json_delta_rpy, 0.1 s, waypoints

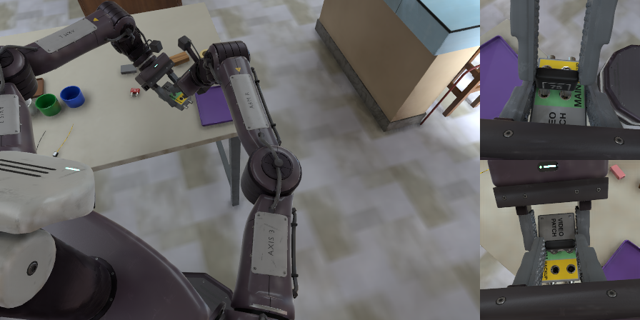R 565 303 201, -1 73 -68, 100 1 0, 31. L 560 308 152, 0 -73 -69, -100 0 0, 50. Camera 109 -178 859, 44 25 -86, 52 -85 1

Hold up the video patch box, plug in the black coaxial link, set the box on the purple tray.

{"right": {"position": {"x": -0.6, "y": 0.2, "z": -2.3}, "rotation": {"roll": 0.1, "pitch": -0.1, "yaw": 0.0}, "grip": 0.00}, "left": {"position": {"x": 0.4, "y": 0.4, "z": -0.2}, "rotation": {"roll": 0.0, "pitch": -0.1, "yaw": 0.2}, "grip": 0.36}}
